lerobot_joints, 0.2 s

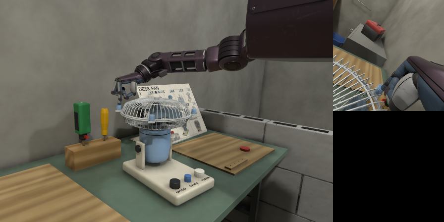R joints 64 9 -68 48 113 -57 -66, 568 93 240, -6 34 -94, 11 94 33, 0, tips 17 37 67, 15 39 104, 5 36 62, -9 34 56, -18 33 50. Torso joints 783. Base. Camera -127 381 363, 81 -55 -20, -56 -83 4
{"j1.pos": 64.3, "j2.pos": 9.4, "j3.pos": -68.0, "j4.pos": 48.0, "j5.pos": 113.1, "j6.pos": -57.4, "j7.pos": -66.2, "grip.pos": 0, "thumb_x.pos": 17.4, "thumb_y.pos": 36.9, "thumb_z.pos": 67.4, "index_x.pos": 14.8, "index_y.pos": 39.0, "index_z.pos": 104.1, "middle_x.pos": 5.1, "middle_y.pos": 36.4, "middle_z.pos": 62.3, "ring_x.pos": -8.7, "ring_y.pos": 34.1, "ring_z.pos": 55.9, "little_x.pos": -18.3, "little_y.pos": 32.6, "little_z.pos": 50.3, "t1.pos": 782.8, "forward.pos": 0.0, "left.pos": 0.0, "turn_left.pos": 0.0}

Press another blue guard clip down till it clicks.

{"j1.pos": 65.6, "j2.pos": 16.7, "j3.pos": -67.8, "j4.pos": 57.7, "j5.pos": 111.7, "j6.pos": -56.7, "j7.pos": -59.3, "grip.pos": 0, "thumb_x.pos": 17.3, "thumb_y.pos": 37.1, "thumb_z.pos": 67.4, "index_x.pos": 14.5, "index_y.pos": 41.3, "index_z.pos": 104.5, "middle_x.pos": 4.8, "middle_y.pos": 36.2, "middle_z.pos": 63.0, "ring_x.pos": -8.7, "ring_y.pos": 34.1, "ring_z.pos": 55.8, "little_x.pos": -18.2, "little_y.pos": 32.6, "little_z.pos": 50.2, "t1.pos": 783.1, "forward.pos": 0.1, "left.pos": 0.0, "turn_left.pos": 0.0}
